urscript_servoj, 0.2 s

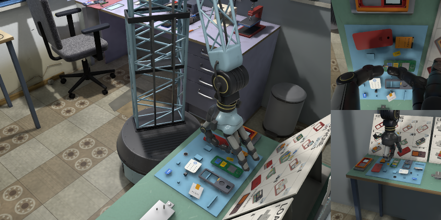R joints 8 72 13 88 -30 24 -8, 751 18 63, -1 0 -100, 84 54 0, 7, tips 0 -17 158, 30 123 159, 0 13 160, -30 121 160. Torso joints 789. Camera 1421 -356 798, -77 20 -61, 26 97 0
servoj([0.1326, 1.2503, 0.2192, 1.5360, -0.5300, 0.4204, -0.1434])
rq_move(244)
set_thumb([0.000, -0.017, 0.158])
set_index([0.030, 0.123, 0.159])
set_middle([0.000, 0.013, 0.160])
set_ring([-0.030, 0.121, 0.160])
set_torso([0.789])

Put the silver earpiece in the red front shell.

servoj([0.0804, 1.2380, 0.1818, 1.5560, -0.4570, 0.3951, -0.0009])
rq_move(247)
set_thumb([0.000, -0.016, 0.158])
set_middle([0.000, 0.012, 0.160])
set_ring([-0.030, 0.120, 0.160])
